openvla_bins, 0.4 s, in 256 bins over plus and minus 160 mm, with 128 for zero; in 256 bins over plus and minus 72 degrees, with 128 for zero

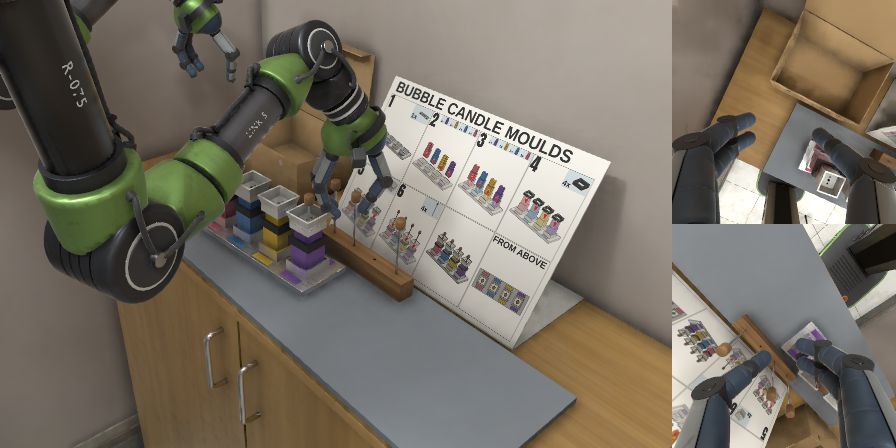R 19 -28 970, -5 84 54, -99 4 -15, 26, tips 0 -22 145, 12 21 146, -12 21 146. L -232 -288 1248, 10 69 72, 88 27 -38, 62, tips 0 40 145, 12 -39 147, -12 -39 146. Base. Camera 678, 3 -84 -54

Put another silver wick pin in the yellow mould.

173 124 136 128 140 134 53 128 128 128 128 128 128 128 128 128 129 128 129 128 128 128 126 128 128 128 128 128 128 128 128 128 128 128 128
